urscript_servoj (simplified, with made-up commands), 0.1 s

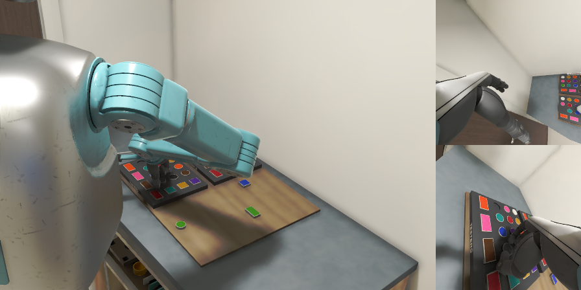R joints 43 37 -77 99 10 -70 75, 460 -187 23, 0 -9 -100, 100 -8 1, 11, tips 18 28 107, 18 64 108, 7 44 67. L joints 117 1 -59 70 66 -113 60, 473 -8 598, 0 0 -100, -100 0 0, 96, tips 15 12 123, 21 -106 124, 4 -106 125. Torso joints 436. Base. Camera -668 -440 830, 86 7 -51, 10 -99 3
right: servoj([0.7434, 0.6500, -1.3402, 1.7269, 0.1663, -1.2265, 1.3156])
right: rq_move(225)
right: set_thumb([0.018, 0.028, 0.107])
right: set_index([0.018, 0.064, 0.108])
right: set_middle([0.007, 0.044, 0.067])
left: servoj([2.0422, 0.0159, -1.0325, 1.2175, 1.1485, -1.9721, 1.0538])
left: rq_move(0)
left: set_thumb([0.015, 0.012, 0.123])
left: set_index([0.021, -0.106, 0.124])
left: set_middle([0.004, -0.106, 0.125])
set_torso([0.436])
set_base([0.000, 0.000, 0.0000])

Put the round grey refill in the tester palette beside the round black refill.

right: servoj([0.7408, 0.6473, -1.3408, 1.7201, 0.1629, -1.2215, 1.3164])
right: rq_move(232)
right: set_thumb([0.017, 0.029, 0.106])
right: set_index([0.018, 0.061, 0.106])
